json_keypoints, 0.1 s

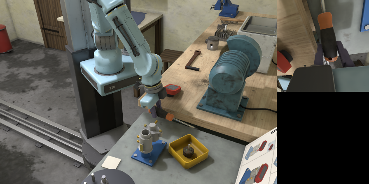R 541 -14 55, 18 14 -97, 46 -89 -4, 32. Base. Camera 1163 -471 652, -72 42 -56, 52 85 -2
{"arm": {"points": [519.6, -30.8, 171.5, 529.4, 9.1, 55.7, 553.5, -37.4, 53.6]}, "base": [0.0, 0.0, 0.000]}

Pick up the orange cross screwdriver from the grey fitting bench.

{"arm": {"points": [544.2, -38.1, 218.5, 547.1, -2.1, 103.6, 554.2, -20.8, 99.8]}}
